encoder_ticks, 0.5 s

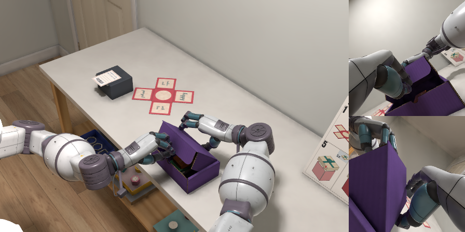R joints 105 25 -63 61 140 -77 -91, 845 25 92, -6 65 -76, -34 70 62, 82, tips 26 8 153, 30 111 155, 6 110 154. L joints 82 34 -67 133 -26 -84 71, 712 5 114, 78 -4 -62, -62 2 -79, 0, tips 21 -50 153, 30 -65 155, 6 -64 154. Torso joints 296. Base. Camera 156 -718 1034, 48 60 -64, 78 -63 0
3241,2335,1334,2743,3635,1174,1013,82,26,8,153,30,111,155,6,110,154,2981,2440,1288,3560,1751,1089,2853,0,21,-50,153,30,-65,155,6,-64,154,296,0,0,2048

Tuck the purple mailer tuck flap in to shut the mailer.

3249,2322,1328,2723,3634,1117,936,83,23,7,154,30,110,155,6,111,154,2973,2443,1283,3550,1754,1096,2863,0,21,-53,152,30,-63,154,6,-64,154,297,0,0,2048
